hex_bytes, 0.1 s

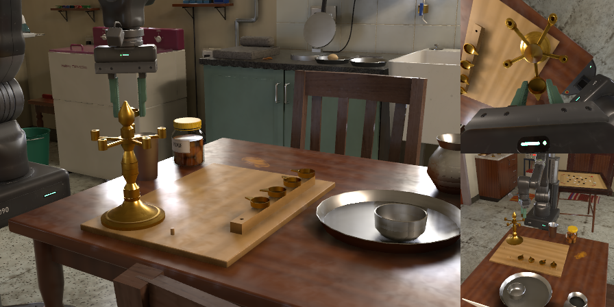R -196 224 1119, 0 100 -1, -100 0 -7, 37. Base. Camera 1181, -1 27 96, 100 2 0

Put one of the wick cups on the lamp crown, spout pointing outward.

8027FC81A800800800C13800800800
